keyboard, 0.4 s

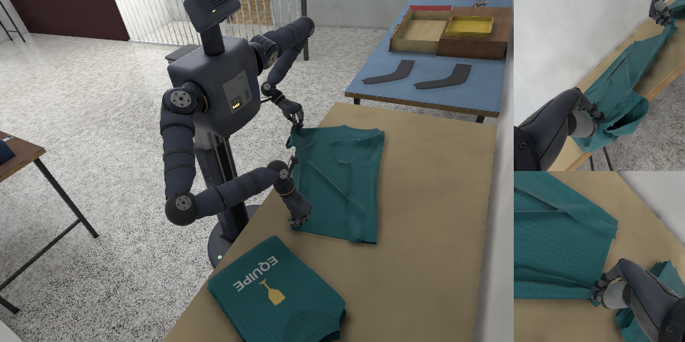R 9 888 740, -26 95 15, 83 30 -48, 0, tips 16 38 126, 22 52 126, 8 51 126, -12 47 122, -28 49 109. L 58 860 1255, 25 94 -24, -67 35 65, 0, tips 6 -52 119, 21 -43 123, 4 -60 131, -11 -42 119, -28 -49 109. Base. Camera 942, -10 66 75, 99 15 0

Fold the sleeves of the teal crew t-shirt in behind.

R> f1 L> f1
